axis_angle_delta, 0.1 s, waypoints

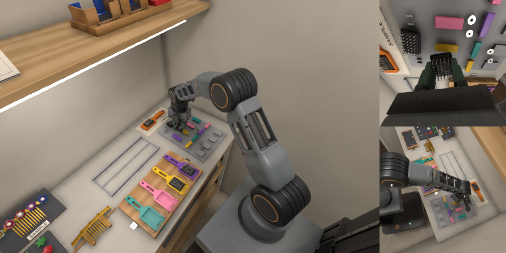R 571 -109 87, 2 -1 -100, -94 -35 -1, 35. Base. Camera 89 321 759, 47 -49 -73, -71 -70 1

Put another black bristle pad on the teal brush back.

position: -6.3 7.8 0.0; rotation: 0.02 0.02 1.00 17.3; gripper: 0.1
base: 0.0 0.0 0.0
